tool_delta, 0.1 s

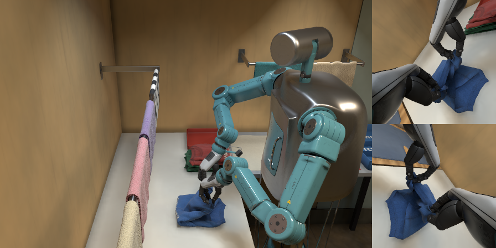R 104 864 1176, 8 100 1, -89 7 -45, 0, tips 16 42 122, 21 57 125, 4 54 123. L 104 863 1051, 8 100 0, 90 -7 -43, 0, tips 15 -42 123, 22 -55 125, 5 -56 124. Base. Camera 986, 0 45 89, 100 0 0

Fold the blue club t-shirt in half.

R504492516502501500500t501514494i500489496m500497499 L504508516498501500500t502486494i499513495m500504498 B500500500
